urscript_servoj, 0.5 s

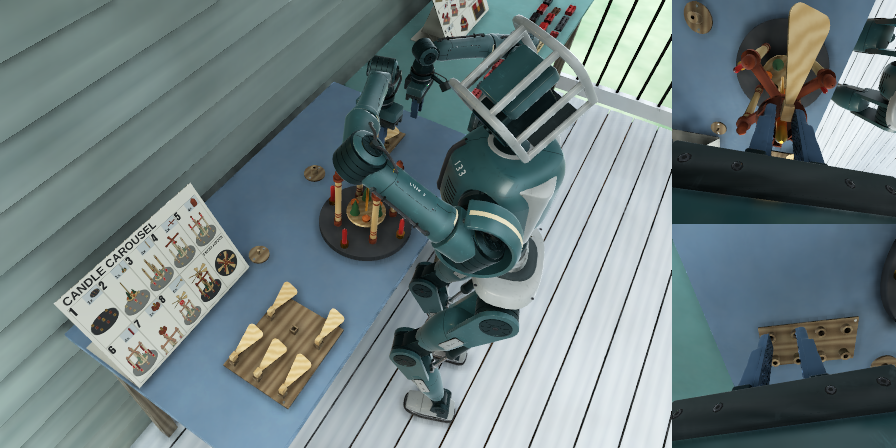R joints 97 95 -91 130 94 -96 44, 297 -382 183, 0 0 -100, 15 99 0, 28. L joints 123 2 -95 91 -58 88 -18, 348 -71 312, 1 4 -100, -97 24 0, 20. Torso joints 407. Base. Camera 120 934 1249, 20 -59 -78, -95 -32 0
servoj([1.6983, 1.6553, -1.5813, 2.2767, 1.6370, -1.6693, 0.7711]) # right
rq_move(190) # right
servoj([2.1455, 0.0333, -1.6597, 1.5876, -1.0042, 1.5429, -0.3082]) # left
rq_move(209) # left
set_torso([0.407])
set_base([0.000, 0.000, 0.0000])

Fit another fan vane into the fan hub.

servoj([1.6985, 1.6533, -1.5810, 2.2767, 1.6373, -1.6701, 0.7732]) # right
servoj([2.1735, 0.1290, -1.6255, 1.5840, -0.9830, 1.6283, -0.3729]) # left
rq_move(181) # left
set_base([0.000, 0.000, -0.0002])
